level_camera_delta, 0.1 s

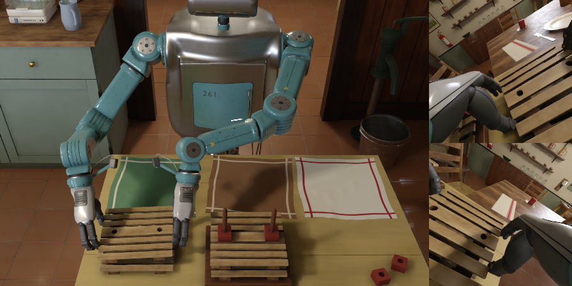R -303 918 767, 20 98 0, -2 1 -100, 65, tips 10 9 124, 18 88 125, 4 88 125. L -99 919 777, -20 98 -3, -14 0 99, 67, tips 15 -5 124, 21 -87 126, 4 -88 125. Base. Camera 1779, 0 62 78, 100 0 0

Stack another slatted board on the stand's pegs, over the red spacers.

R510495510500499499503t505497500i503499500m500500500 L497494511501501501507t510504500i502495500m500500500 B500500500
